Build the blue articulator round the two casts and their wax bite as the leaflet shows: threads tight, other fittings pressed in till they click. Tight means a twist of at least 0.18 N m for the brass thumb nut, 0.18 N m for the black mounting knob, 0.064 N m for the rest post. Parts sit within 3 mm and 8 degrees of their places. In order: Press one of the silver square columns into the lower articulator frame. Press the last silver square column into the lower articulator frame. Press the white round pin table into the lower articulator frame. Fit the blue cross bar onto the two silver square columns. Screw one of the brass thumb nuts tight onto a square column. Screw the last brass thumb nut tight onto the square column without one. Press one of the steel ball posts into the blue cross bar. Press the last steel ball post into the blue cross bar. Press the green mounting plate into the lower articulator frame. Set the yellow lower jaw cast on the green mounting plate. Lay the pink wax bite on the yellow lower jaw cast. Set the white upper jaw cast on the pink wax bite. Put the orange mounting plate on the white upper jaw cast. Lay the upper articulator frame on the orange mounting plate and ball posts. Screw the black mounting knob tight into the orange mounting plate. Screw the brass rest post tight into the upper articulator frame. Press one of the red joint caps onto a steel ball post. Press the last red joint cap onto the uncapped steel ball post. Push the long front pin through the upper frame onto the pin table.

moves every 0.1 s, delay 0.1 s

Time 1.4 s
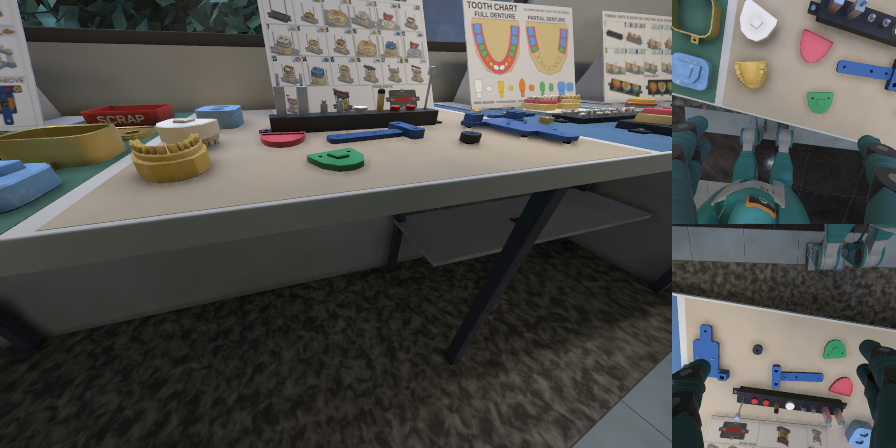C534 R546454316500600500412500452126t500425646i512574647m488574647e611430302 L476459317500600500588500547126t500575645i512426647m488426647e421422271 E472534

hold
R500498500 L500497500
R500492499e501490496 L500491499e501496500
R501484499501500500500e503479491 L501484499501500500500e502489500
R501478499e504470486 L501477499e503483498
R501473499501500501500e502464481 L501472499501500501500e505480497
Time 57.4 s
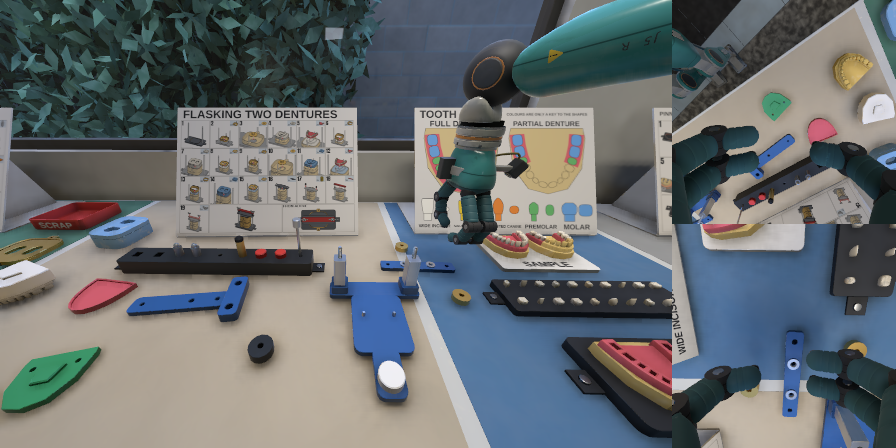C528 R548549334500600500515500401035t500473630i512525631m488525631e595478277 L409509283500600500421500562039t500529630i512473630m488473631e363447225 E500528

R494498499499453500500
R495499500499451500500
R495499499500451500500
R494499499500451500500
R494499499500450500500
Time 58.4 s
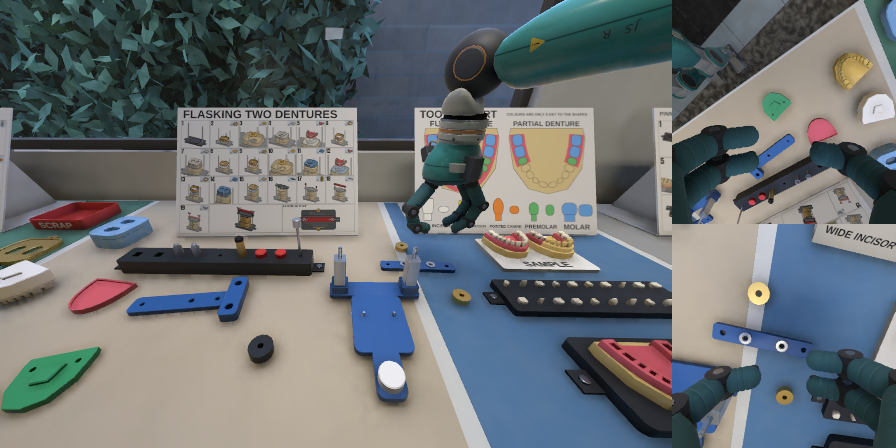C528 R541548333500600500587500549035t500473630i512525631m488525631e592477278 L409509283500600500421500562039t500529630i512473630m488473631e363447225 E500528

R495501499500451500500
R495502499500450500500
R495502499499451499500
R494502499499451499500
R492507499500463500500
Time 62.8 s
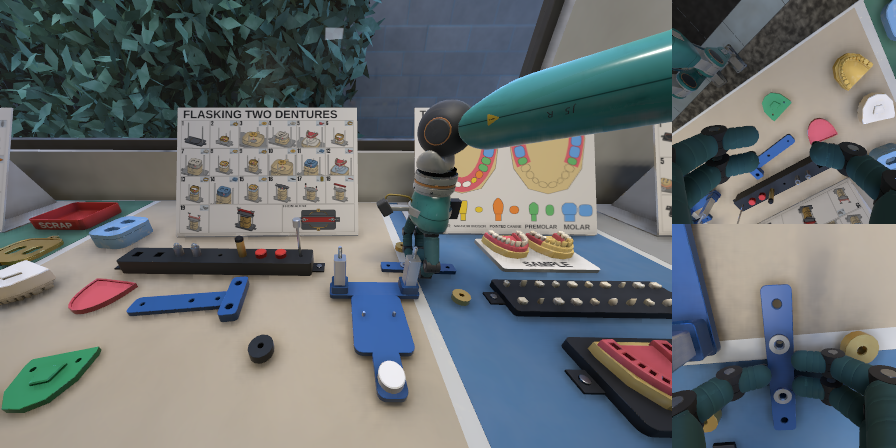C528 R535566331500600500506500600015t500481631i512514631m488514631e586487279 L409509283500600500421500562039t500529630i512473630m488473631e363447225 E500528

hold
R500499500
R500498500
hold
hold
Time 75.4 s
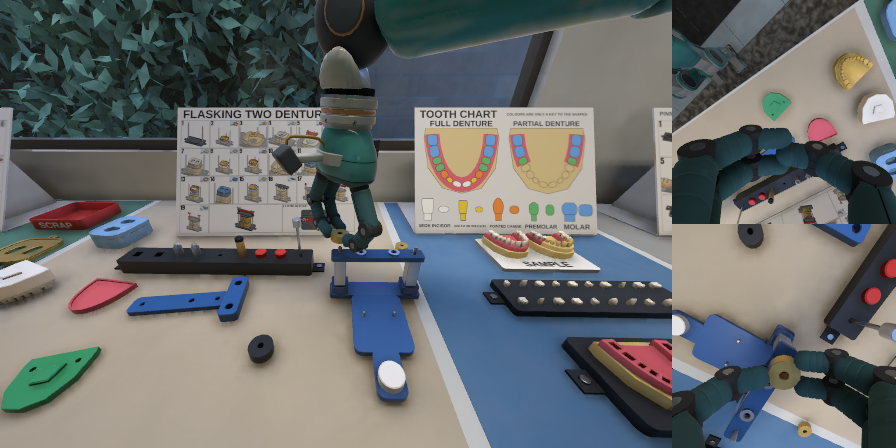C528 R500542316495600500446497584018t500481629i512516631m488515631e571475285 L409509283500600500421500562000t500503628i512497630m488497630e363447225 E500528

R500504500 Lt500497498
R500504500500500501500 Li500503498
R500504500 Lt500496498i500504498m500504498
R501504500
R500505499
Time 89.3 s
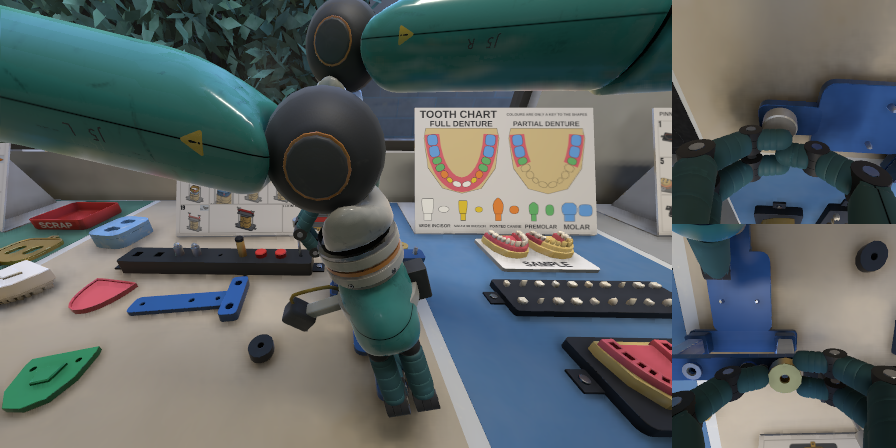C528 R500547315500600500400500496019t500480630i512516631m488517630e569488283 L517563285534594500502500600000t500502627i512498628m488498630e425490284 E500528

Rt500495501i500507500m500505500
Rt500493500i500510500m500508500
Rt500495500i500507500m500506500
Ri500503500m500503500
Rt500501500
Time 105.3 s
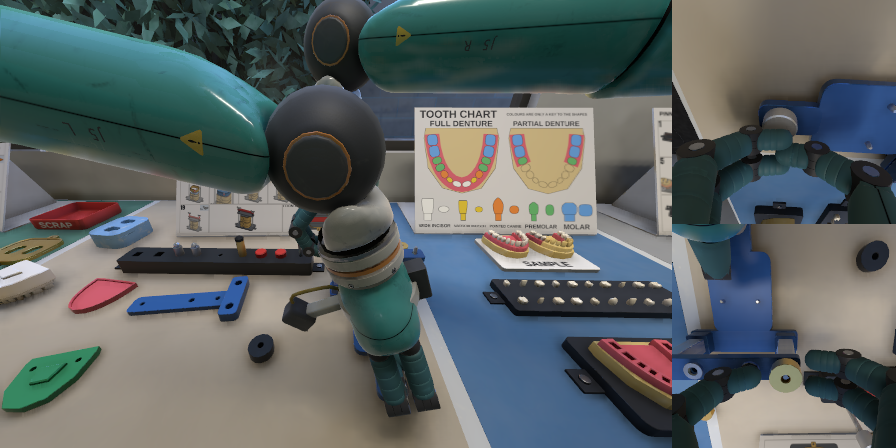C528 R500547315500600500400500496034t500474630i512525631m488525631e569489283 L517563285534594500502500600000t500502627i512498628m488498630e425490284 E500528

R500499501499486500500
R500498501499463500500
R500498501500447500500
R500499500500443500500
R500500500499443500500
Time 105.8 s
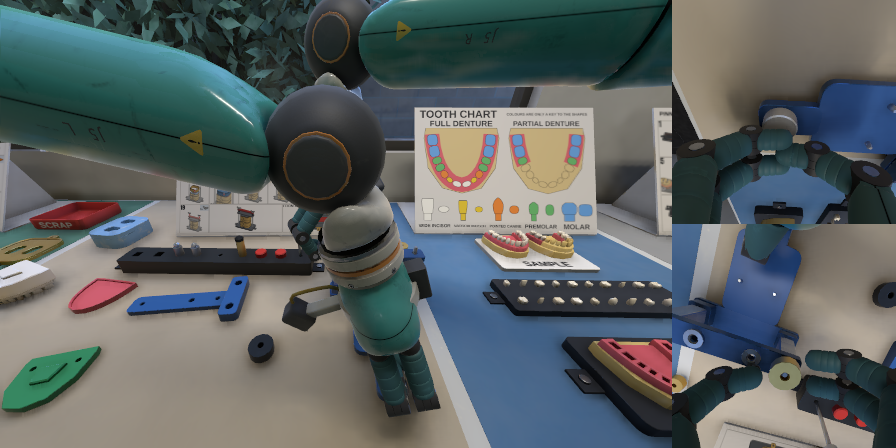C528 R500546315500600500418500443033t500474629i512524631m488525631e569486284 L517563285534594500502500600000t500502627i512498628m488498630e425490284 E500528

R500500501499443500500
R500500501500443500500
R500500500500443500500
R500500500500443500500
R500500501500443500500
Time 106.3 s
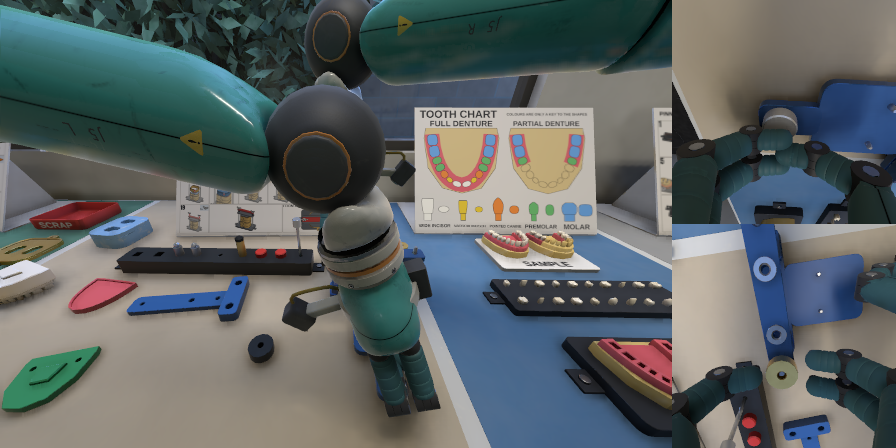C528 R500546315500600500521500402033t500474629i512524631m488525631e569483285 L517563285534594500502500600000t500502627i512498628m488498630e425490284 E500528

R500500501500443500500
R500500500500443500500
R500500500500443500500
R500500500500442500500
R500500500500443500500
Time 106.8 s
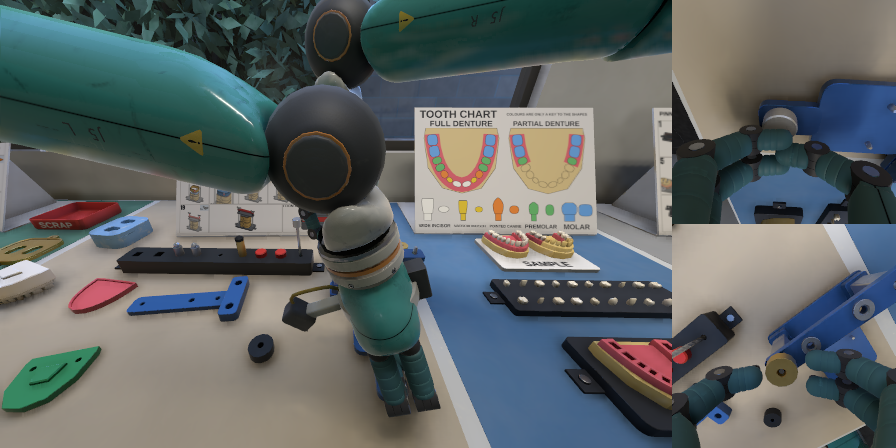C528 R500546315500600500592500461033t500474629i512524631m488525631e569481285 L517563285534594500502500600000t500502627i512498628m488498630e425490284 E500528

R500500500500443500500
R500500500500443500500
R500500500500442500500
R500500500500443500500
R501500500500443500500
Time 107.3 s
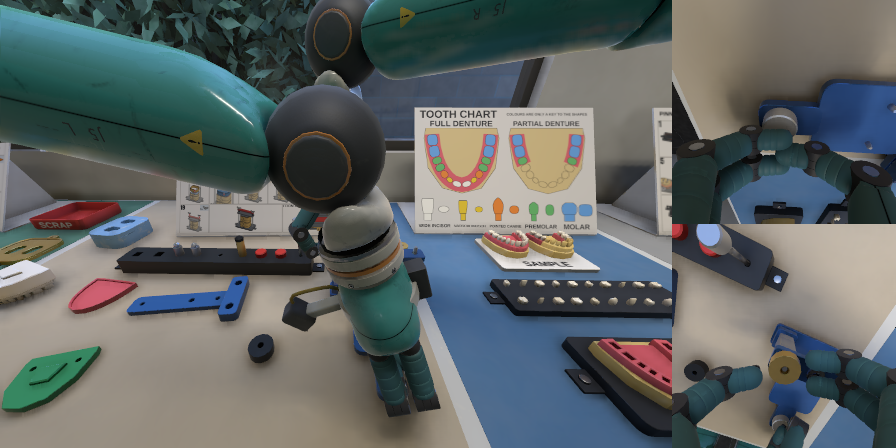C528 R500546315500600500578500563033t500474629i512524631m488525631e569479285 L517563285534594500502500600000t500502627i512498628m488498630e425490284 E500528

R501500500500443500500
R501500501500443500500
R500501501500443500500
R500501501500443500500t500501500i500499500m500499500
R500501500500443500500t500505500i500495500m500495500
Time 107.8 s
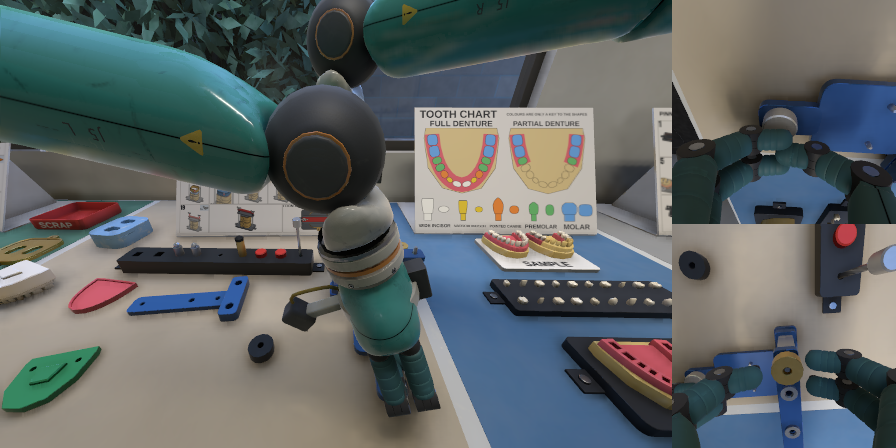C528 R500546315499600500483500599033t500475629i512524631m488525631e569477285 L517563285534594500502500600000t500502627i512498628m488498630e425490284 E500528

R501501501500443500500t500505500
R501502501500458500500i500495500m500495500
R500501500500481500500t500502500i500495500m500495500
R500501500500495500500t500502500i500495500m500495500
Rt500503500i500494500m500495500
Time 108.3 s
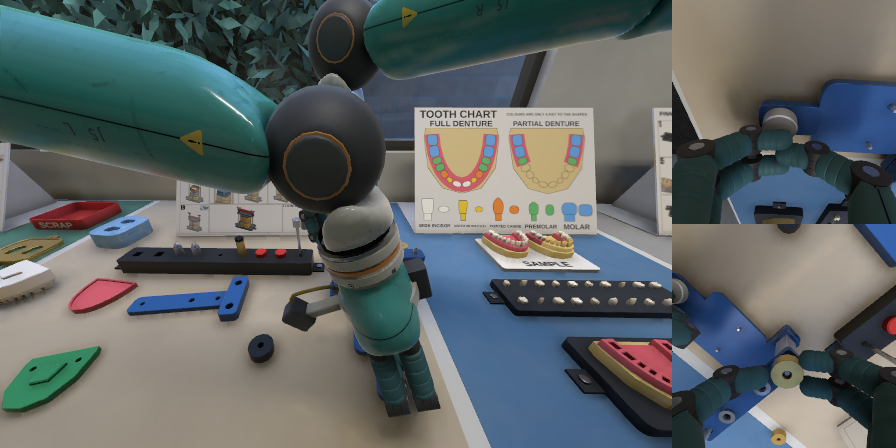C528 R500546315499600500423500564021t500480629i512518631m488518631e569477285 L517563285534594500502500600000t500502627i512498628m488498630e425490284 E500528

Rt500499500i500499500m500498500
Rt500504498i500496498m500496498
Rt500509494i500492495m500493495
Rt500513493i500490494m500490495
hold
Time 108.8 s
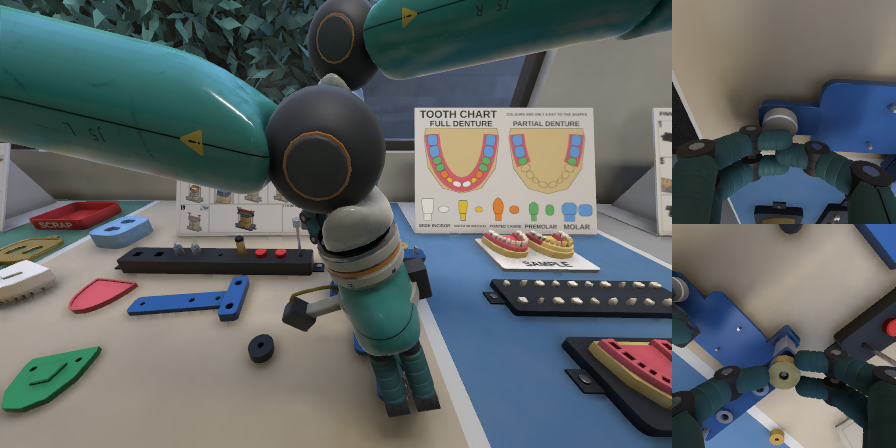C528 R500547315499600500423500564018t500481629i512516631m488516630e569477285 L517563285534594500502500600000t500502627i512498628m488498630e425490284 E500528

R500500500500503499500t500513494i500488494m500488495
R500500500500521500500
R501500500500543500500m500488494
R501501500500554500500
R501501499500557500500
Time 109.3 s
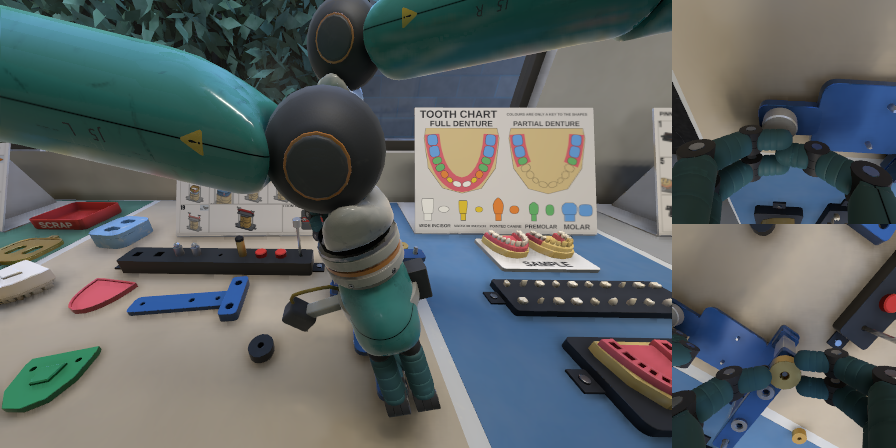C528 R500547315500600500456500590018t500482629i512516631m488517631e569478285 L517563285534594500502500600000t500502627i512498628m488498630e425490284 E500528

R500501499500557500500
R500501500500557500500
R501501500500557500500
R501501500500557501500
R501501500500557500500
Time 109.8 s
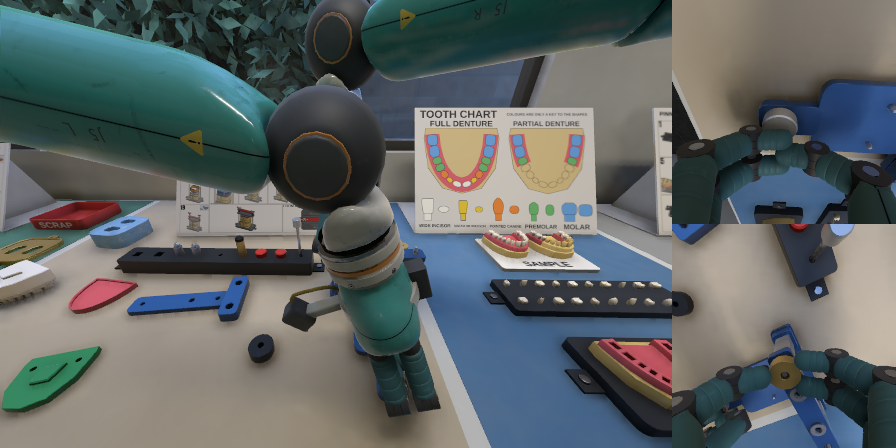C528 R500547315500600501557499582017t500482629i512516631m488517631e569479285 L517563285534594500502500600000t500502627i512498628m488498630e425490284 E500528

R501501500500557500500
R501501500501558500500
R501501500501558500500
R501501500500558500500e499508499
R501501500500555500500
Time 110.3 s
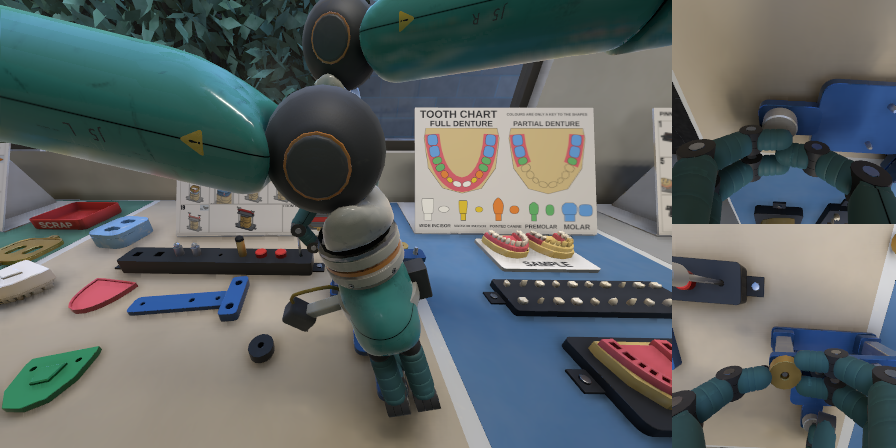C528 R500547315501600501599499489017t500482629i512516631m488517631e569481285 L517563285534594500502500600000t500502627i512498628m488498630e425490284 E500528

R501501500500535500500
R501501500500514500500
hold
hold
hold
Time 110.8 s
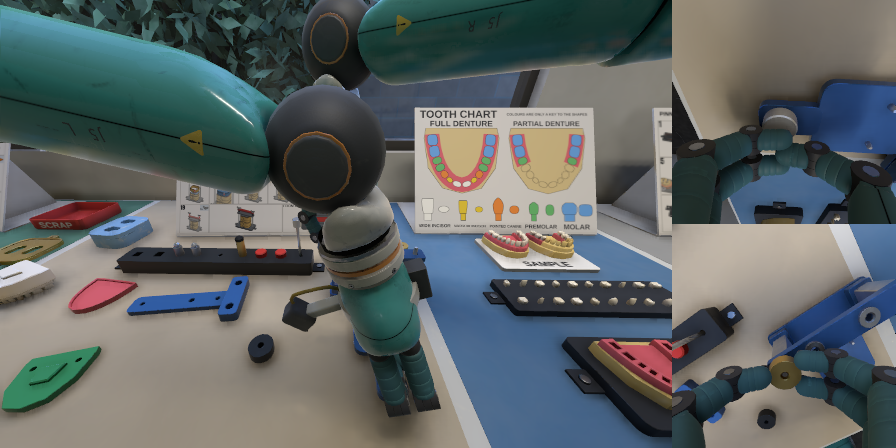C528 R500547315501600501586500448017t500482629i512516631m488516631e569482285 L517563285534594500502500600000t500502627i512498628m488498630e425490284 E500528

R501501500500511500500t500511495i500487493m500487493
R501501500500523500500
R501501500500529500500
R501501500500529500500
R501501500500529500500
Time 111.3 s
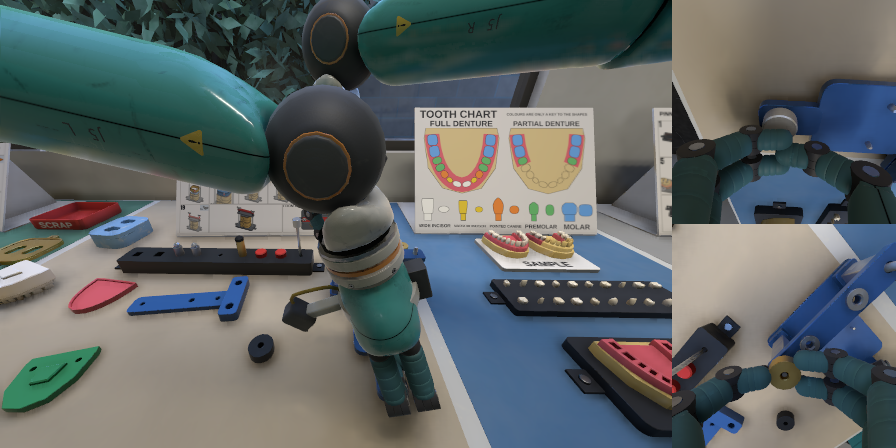C528 R500547315501600501564500423017t500481629i512516632m488516631e568483285 L517563285534594500502500600000t500502627i512498628m488498630e425490284 E500528

R501501500500529500500
R501501500500529500500
R501501501500527500500
R501501501499517499500
hold
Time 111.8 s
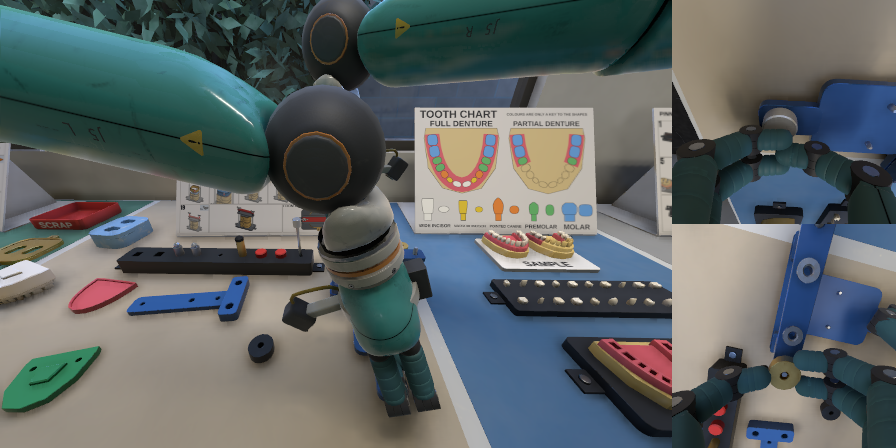C528 R500547315501600500517499401017t500481629i512515632m488516631e568484284 L517563285534594500502500600000t500502627i512498628m488498630e425490284 E500528

R501501500500501500500
hold
hold
hold
R502501500500510500500
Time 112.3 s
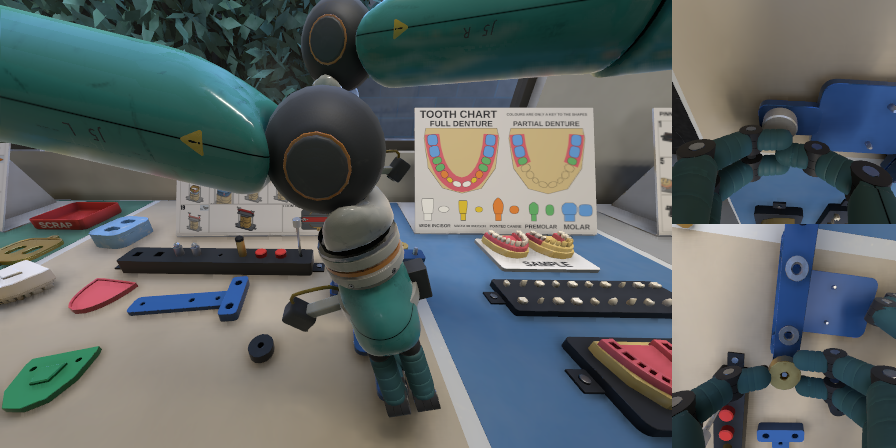C528 R500547315501600500514500401017t500481629i512515632m488516631e568484284 L517563285534594500502500600000t500502627i512498628m488498630e425490284 E500528

R502501500500521500500
R502501500500526500500
R501501500500527500500
R501501500500527500500
R501501500500526500500
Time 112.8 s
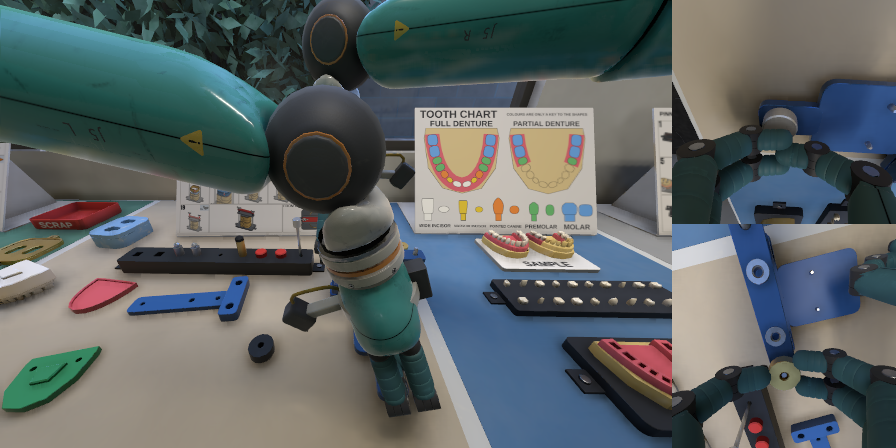C528 R500547315501600499471500404017t500481629i512515632m488516631e568486284 L517563285534594500502500600000t500502627i512498628m488498630e425490284 E500528

R501501500500526500500
R501501500500525500500
R501501500500516500500
hold
Rm500487492
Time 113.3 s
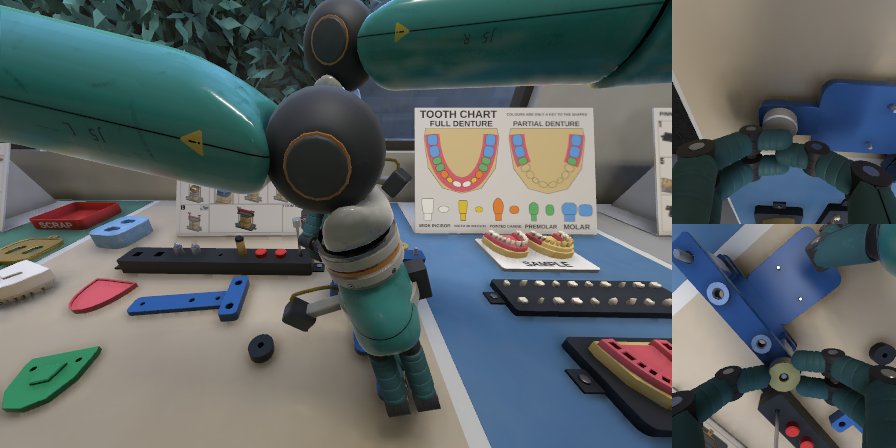C528 R500547315501600499442499419017t500481629i512514631m488516631e568487284 L517563285534594500502500600000t500502627i512498628m488498630e425490284 E500528

hold
hold
R501500501500507500500
R501500501500514500500
R501501500500517500500
R500500500500515500500
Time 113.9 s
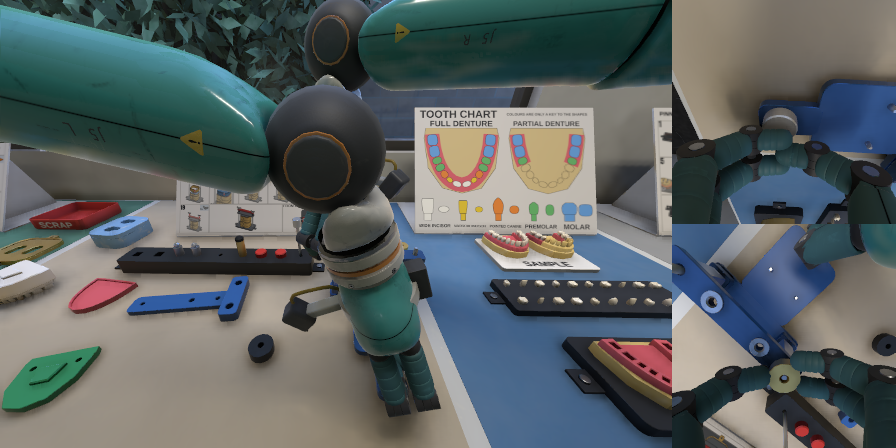C528 R501547315501600498430499429016t500481629i512512630m488517631e568487284 L517563285534594500502500600000t500502627i512498628m488498630e425490284 E500528

R500500500500509500500i500492494m500486492
R500501500500504500500
Ri500494496
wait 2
Rt500506497i500497498m500492496
Rt500499500i500499500m500499500
Rt500498500i500502500m500501500
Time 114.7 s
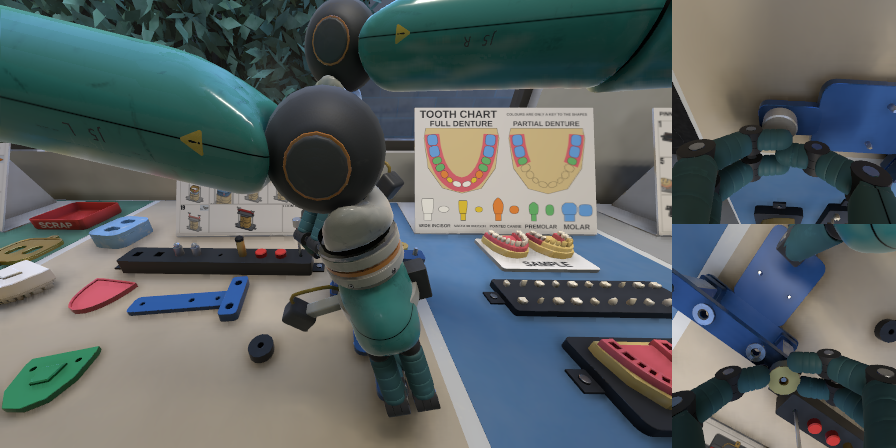C528 R501547315501600498424499435016t500481630i512510629m488517630e568488284 L517563285534594500502500600000t500502627i512498628m488498630e425490284 E500528

R500500501t500497500i500503500m500503500
Rt500496500i500505500m500504500
Rt500493500i500512500m500508500
Rt500496500i500511501m500505500
Rt500499500
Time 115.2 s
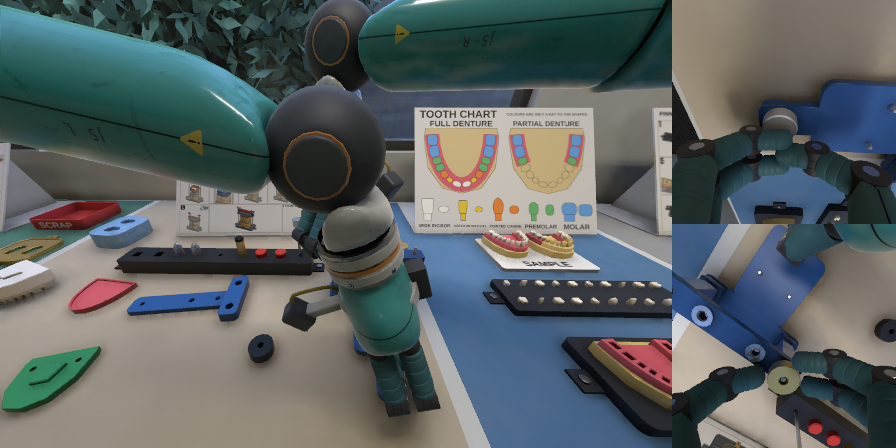C528 R501547315501600498424499435032t500474630i512521630m488524631e568487284 L517563285534594500502500600000t500502627i512498628m488498630e425490284 E500528

hold
hold
hold
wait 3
R500499501500478500500
R500498501500456501500
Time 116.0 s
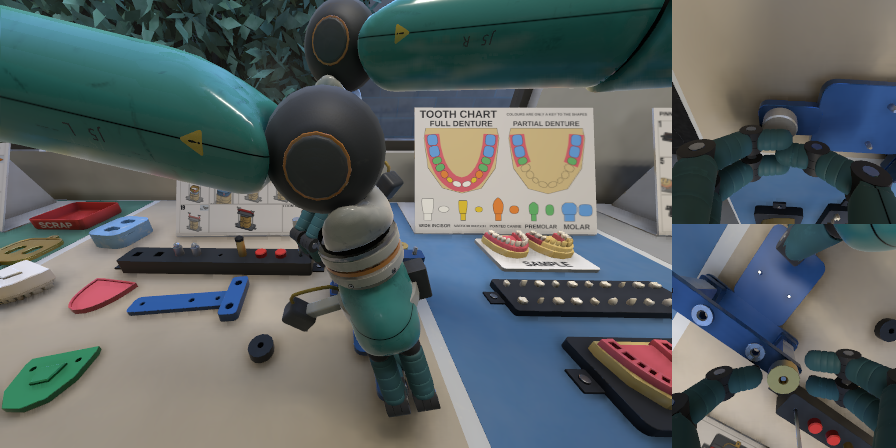C528 R500546315501600499440499420033t500474630i512524630m488525631e568487284 L517563285534594500502500600000t500502627i512498628m488498630e425490284 E500528

R500498502501448501500
R500499502501447500500
R499499502501446500500
R499500502500446500500
R500500501500447500500
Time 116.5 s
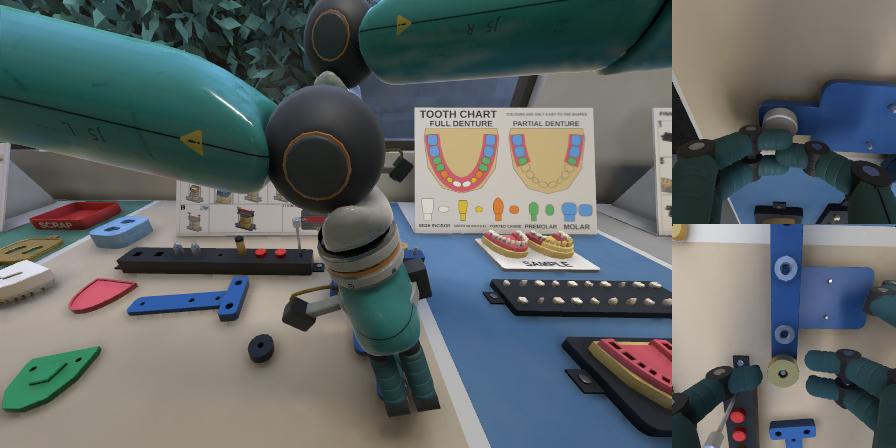C528 R500546316500600500525500403033t500474630i512524630m488525631e568484284 L517563285534594500502500600000t500502627i512498628m488498630e425490284 E500528

R500500500500447500500
R500501500500447500500
R500501500500447499500
R500501500500447499500
R500500500500447500500t500505500i500496500m500496500
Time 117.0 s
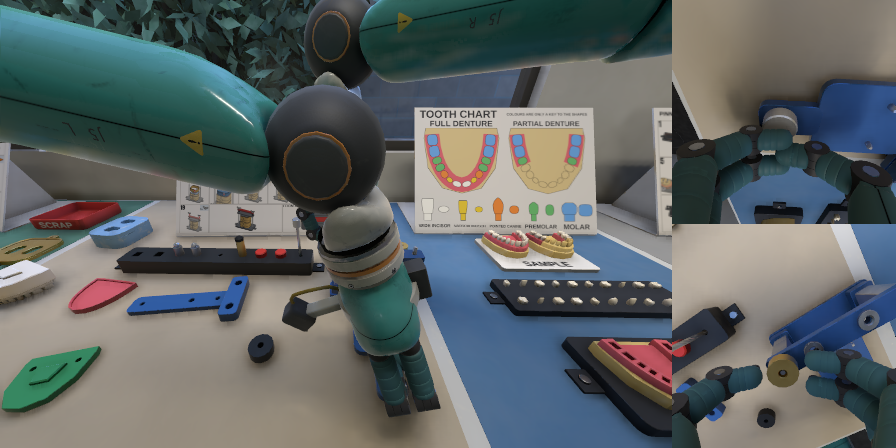C528 R500546316500600500595500468033t500474630i512524630m488525631e568481285 L517563285534594500502500600000t500502627i512498628m488498630e425490284 E500528

R500501500500446500500t500506500i500495500m500495500
R500501500500450499500m500495500
R500501500499469499500t500503500i500495500m500495500
R500501500499489500500t500497499i500495500m500495500
Rt500497499m500495500
